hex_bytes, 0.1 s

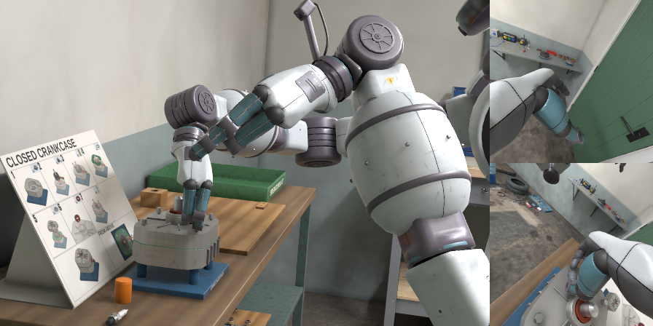R -71 393 1475, 0 100 0, 6 0 -100, 0, tips 24 43 134, 27 72 136, 8 54 93. L -34 148 998, -78 61 14, 14 -4 99, 68, tips 21 2 153, 21 -118 155, 9 -54 93. Base. Camera 1380, 1 17 99, 100 -7 0

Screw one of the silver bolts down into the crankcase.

8067F87FD800800858FFF7FE8138018037E98018008008008008008008008008006E1800800800800800800800800800800800800
